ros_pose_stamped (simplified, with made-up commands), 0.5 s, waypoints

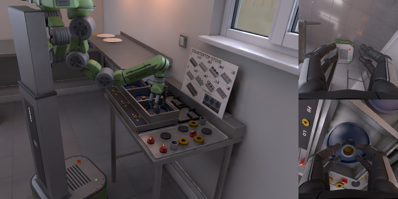R 383 -457 95, 0 0 -100, 97 26 0, 36, tips 19 -26 146, 18 26 147, -18 26 147, -18 -26 147. L 90 453 121, 0 0 -100, 100 6 0, 60, tips 18 38 147, 18 -38 146, -18 -38 146, -18 38 146. Base. Camera -521 -1318 728, 63 65 -43, 73 -68 5
right_pose: {position: {x: 0.3830, y: -0.4571, z: 0.0953}, orientation: {x: 0.608, y: 0.794, z: -0.001, w: 0.002}}
right_gripper: {position: 0.0360}
right_thumb: {thumb_x: 0.0188, thumb_y: -0.0260, thumb_z: 0.1463}
right_index: {index_x: 0.0184, index_y: 0.0260, index_z: 0.1468}
right_middle: {middle_x: -0.0184, middle_y: 0.0261, middle_z: 0.1466}
right_ring: {ring_x: -0.0184, ring_y: -0.0258, ring_z: 0.1467}
left_pose: {position: {x: 0.0903, y: 0.4529, z: 0.1210}, orientation: {x: -0.686, y: -0.727, z: 0.000, w: 0.000}}
left_gripper: {position: 0.0596}
left_thumb: {thumb_x: 0.0184, thumb_y: 0.0378, thumb_z: 0.1468}
left_index: {index_x: 0.0184, index_y: -0.0378, index_z: 0.1463}
left_middle: {middle_x: -0.0184, middle_y: -0.0378, middle_z: 0.1463}
left_ring: {ring_x: -0.0184, ring_y: 0.0378, ring_z: 0.1463}
base: {forward: 0.0000, left: 0.0000, turn_left: 0.000}

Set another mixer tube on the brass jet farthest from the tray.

right_pose: {position: {x: 0.3414, y: -0.5375, z: 0.1374}, orientation: {x: 0.487, y: 0.874, z: -0.001, w: 0.001}}
right_gripper: {position: 0.0351}
right_thumb: {thumb_x: 0.0181, thumb_y: -0.0255, thumb_z: 0.1464}
right_index: {index_x: 0.0184, index_y: 0.0262, index_z: 0.1469}
right_middle: {middle_x: -0.0184, middle_y: 0.0258, middle_z: 0.1467}
right_ring: {ring_x: -0.0184, ring_y: -0.0256, ring_z: 0.1468}
left_pose: {position: {x: 0.0905, y: 0.4530, z: 0.1209}, orientation: {x: -0.687, y: -0.727, z: 0.000, w: -0.001}}
left_gripper: {position: 0.0600}
left_thumb: {thumb_x: 0.0184, thumb_y: 0.0376, thumb_z: 0.1470}
left_index: {index_x: 0.0184, index_y: -0.0384, index_z: 0.1469}
left_middle: {middle_x: -0.0184, middle_y: -0.0384, middle_z: 0.1469}
left_ring: {ring_x: -0.0184, ring_y: 0.0384, ring_z: 0.1469}
base: {forward: -0.0006, left: -0.0005, turn_left: 0.000}
